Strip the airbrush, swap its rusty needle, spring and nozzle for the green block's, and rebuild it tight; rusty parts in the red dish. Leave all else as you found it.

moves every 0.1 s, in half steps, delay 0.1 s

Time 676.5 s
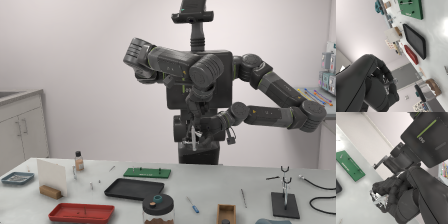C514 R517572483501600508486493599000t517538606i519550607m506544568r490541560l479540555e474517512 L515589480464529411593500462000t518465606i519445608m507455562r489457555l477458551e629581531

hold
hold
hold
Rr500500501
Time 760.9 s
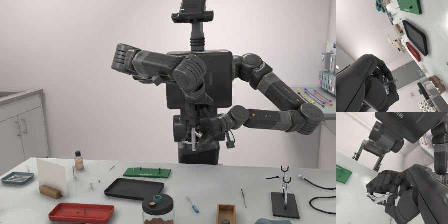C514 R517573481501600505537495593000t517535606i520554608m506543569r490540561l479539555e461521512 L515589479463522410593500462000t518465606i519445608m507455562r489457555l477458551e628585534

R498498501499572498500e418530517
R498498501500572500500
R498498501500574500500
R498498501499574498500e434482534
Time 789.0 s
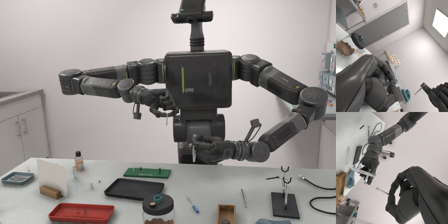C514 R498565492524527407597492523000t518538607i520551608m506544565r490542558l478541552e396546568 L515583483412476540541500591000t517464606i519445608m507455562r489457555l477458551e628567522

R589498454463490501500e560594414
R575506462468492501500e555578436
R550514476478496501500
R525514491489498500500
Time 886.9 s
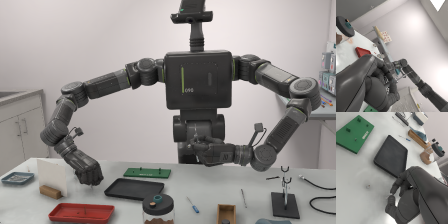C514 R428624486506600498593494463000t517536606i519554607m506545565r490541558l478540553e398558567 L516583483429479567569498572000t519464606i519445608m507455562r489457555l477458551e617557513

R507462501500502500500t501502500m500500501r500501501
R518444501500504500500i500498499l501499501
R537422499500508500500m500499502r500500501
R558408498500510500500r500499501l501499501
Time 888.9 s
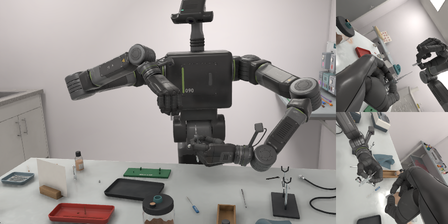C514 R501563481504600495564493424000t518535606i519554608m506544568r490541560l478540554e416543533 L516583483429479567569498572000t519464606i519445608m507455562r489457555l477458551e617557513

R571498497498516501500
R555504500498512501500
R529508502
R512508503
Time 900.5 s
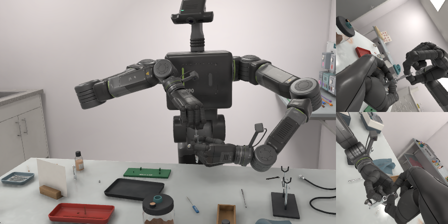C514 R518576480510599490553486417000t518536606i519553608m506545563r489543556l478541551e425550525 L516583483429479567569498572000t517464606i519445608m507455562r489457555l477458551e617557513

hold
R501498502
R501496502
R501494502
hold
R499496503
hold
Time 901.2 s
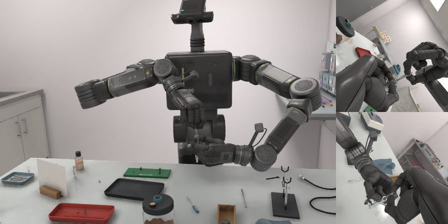C514 R518575480510599490553486417000t518536607i519553608m506545563r489543556l478541551e426550525 L516583483429479567569498572000t517464606i519445608m507455562r489457555l477458551e617557513

hold
hold
R501498502503500501500
hold
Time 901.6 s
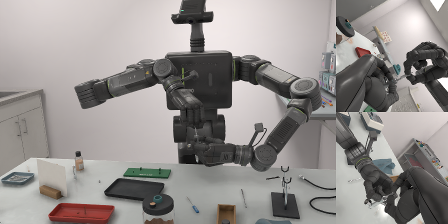C514 R518575480510599490553486417000t519536607i519553608m506545563r489543556l478542551e425550525 L516583483429479567569498572000t517464606i519445608m507455562r489457555l477458551e617557513

R501496502504500505500
R501496502507500506500
R501498502506500504500
R501498502503500503500t500505498i501496498
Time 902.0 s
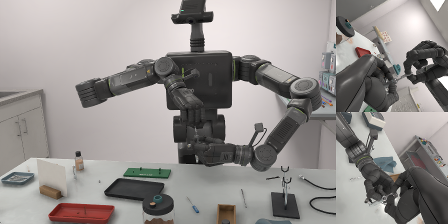C514 R518575480507600494554491416000t519535607i519553608m506545563r489543556l478541551e427549524 L516583483429479567569498572000t517464606i519445608m507455562r489457555l477458551e617557513

hold
R501498502501500502500
hold
hold
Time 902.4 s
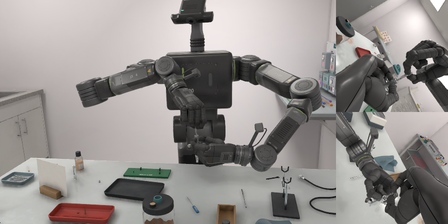C514 R518575480506600495554493416000t518536607i519553608m506545563r489543556l478542551e428548523 L516583483429479567569498572000t517464606i519445608m507455562r489457555l477458551e617557513

hold
R500498504502500499500
hold
R499498503503500501500
hold
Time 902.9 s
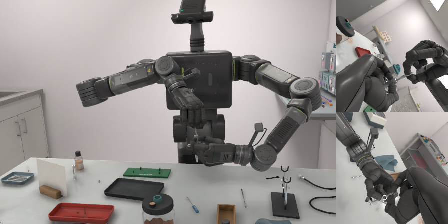C514 R518575480506600496554494416000t518536607i519553608m506545563r489543556l478542551e428548523 L516583483429479567569498572000t517464606i519445608m507455562r489457555l477458551e617557513

hold
hold
R502498504
R502500504
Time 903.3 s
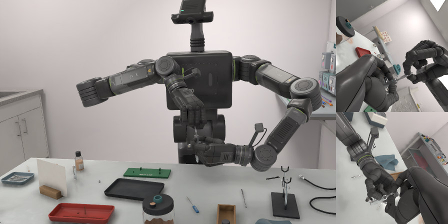C514 R517575480505600497554495416000t518536607i519553608m506545563r489543556l478541551e428548523 L516583483429479567569498572000t517464606i519445608m507455562r489457555l477458551e617557513

hold
R501502502
hold
hold
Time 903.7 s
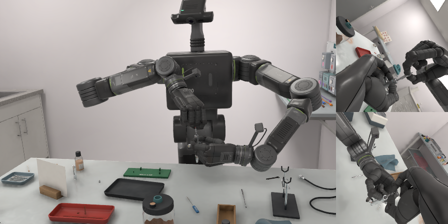C514 R518575480505600497554495416000t518536607i519553608m506545563r489543556l478541551e428548523 L516583483429479567569498572000t517464606i519445608m507455562r489457555l477458551e617557513

hold
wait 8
R500500500
hold
hold
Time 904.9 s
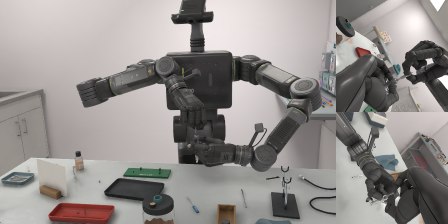C514 R518575480505600497554495416000t518536606i519553608m506545563r489543556l478542551e428548523 L516583483429479567569498572000t517464606i519445608m507455562r489457555l477458551e617557513

hold
R499498503
hold
hold
hold
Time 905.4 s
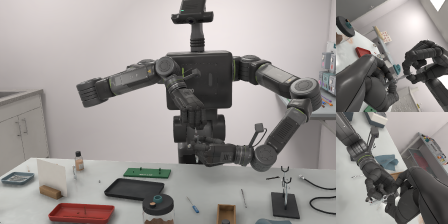C514 R518575480505600497554495416000t518536606i519553608m506545563r489543556l478541551e428548523 L516583483429479567569498572000t517464606i519445608m507455562r489457555l477458551e617557513

hold
R501500502
hold
hold
hold
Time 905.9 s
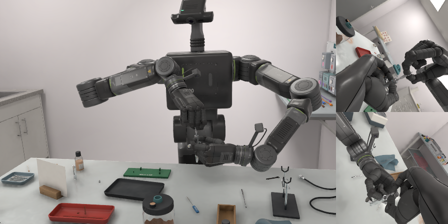C514 R518575480505600497554495416000t518536606i519553608m506545563r489543556l478541551e428548523 L516583483429479567569498572000t517464606i519445608m507455562r489457555l477458551e617557513

R500500504 Lt504481489i505521483
hold
hold
R501500502
hold
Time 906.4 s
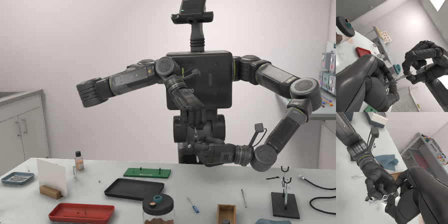C514 R517576480505600497554495416000t518536606i519553608m506545563r489543556l478542551e428548523 L516583483429479567569498572000t518464606i519445608m507455562r489457555l477458551e617557513

R501498502
R501496502
R501494502
hold
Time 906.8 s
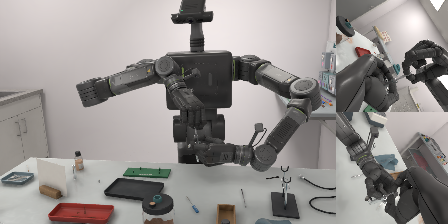C514 R517575480505600497554495416000t518536606i519553608m506545563r489543556l478541551e428548523 L516583483429478567569498572000t519464606i519445608m507455562r489457555l477458551e617557513

R501498502502500499500
R500498500505500498500
hold
hold
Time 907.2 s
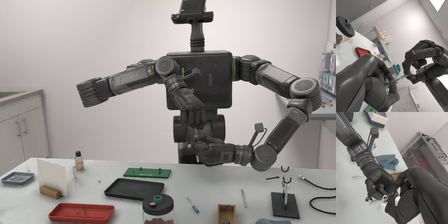C514 R518575480506600499554496416000t518536607i519553608m506545563r489543556l478541551e428548523 L516583483429479567569498572000t519464606i519445608m507455562r489457555l477458551e617557513

hold
hold
R499500503
hold
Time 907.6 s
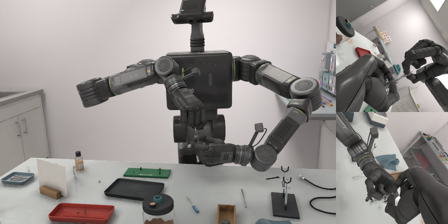C514 R518575480507600500554496416000t518536607i519553608m506545563r489543556l478541551e428548523 L516583483429479567569498572000t519464606i519445608m507455562r489457555l477458551e617557513

hold
R501500502
Rt500505497
hold
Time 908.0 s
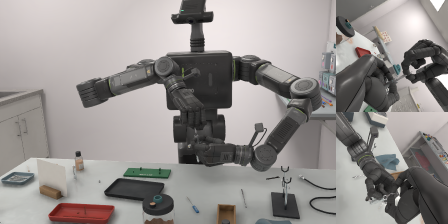C514 R517576480506600500554496416000t518536607i519553608m506545563r489543556l478542551e428549523 L516583483429479567569498572000t519464606i519445608m507455562r489457555l477458551e617557513

hold
hold
R502500504
R502502504
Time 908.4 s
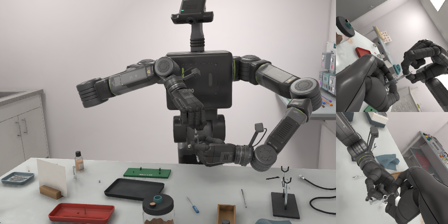C514 R517576480506600500554496416000t517536606i519554608m506545563r489543556l478542551e428549523 L516583483429479567569498572000t519464606i519445608m507455562r489457555l477458551e617557513

R501506502
R501506502
R501504502
R501502502
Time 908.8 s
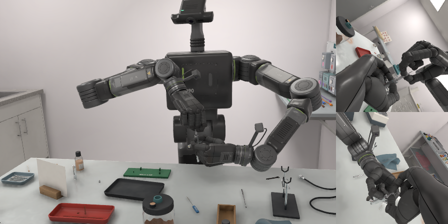C514 R518577480506600500554496416000t517536606i519554608m506545563r489543556l478541551e428549523 L516583483429479567569498572000t519464606i519445608m507455562r489457555l477458551e617557513

R501502502
R499502503
R499502503
R501502502
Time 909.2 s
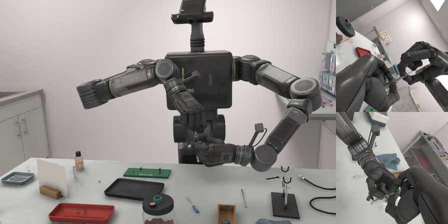C514 R518578480507600500554496416000t517536606i519554608m506545563r489543556l478541551e428550523 L516583483429479567569498572000t519464606i519445608m507455562r489457555l477458551e617557513

R502502504
hold
hold
hold
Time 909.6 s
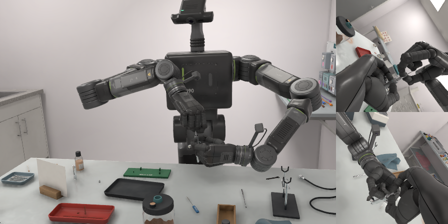C514 R518578480507600500554496416000t517536605i519554608m506545563r489543556l478542551e428550523 L516583483429479567569498572000t519464606i519445608m507455562r489457555l477458551e617557513

R499498503 Lt502480488
R499494503
hold
hold
hold
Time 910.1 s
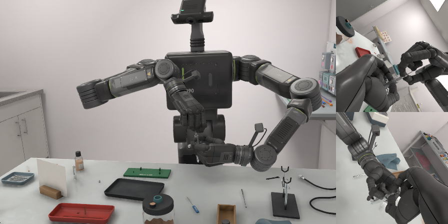C514 R518578480506600500554496416000t517536606i519554608m506545563r489543556l478541551e428550524 L516583483429478567569498572000t518464606i519445608m507455562r489457555l477458551e617557513

R501498502501500497500
hold
hold
hold
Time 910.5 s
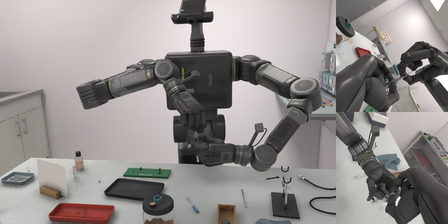C514 R518578480508600500554496416000t517536606i519554608m506545563r489543556l478541551e428550524 L516583483429479567569498572000t518464606i519445608m507455562r489457555l477458551e617557513

R499500503
hold
R501502502
hold
hold
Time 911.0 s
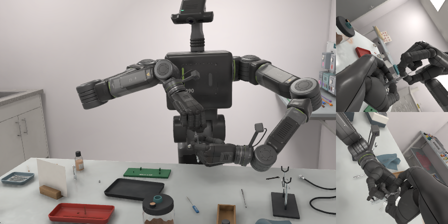C514 R518578480508600500554496416000t517536606i519554608m506545563r489543556l478541551e427550524 L516583483429479567569498572000t518464606i519445608m507455562r489457555l477458551e617557513

hold
R499500503t501502500i500498499
Rt500500501i500499500
Rt500499500i500501500
Rt500498500i500502500
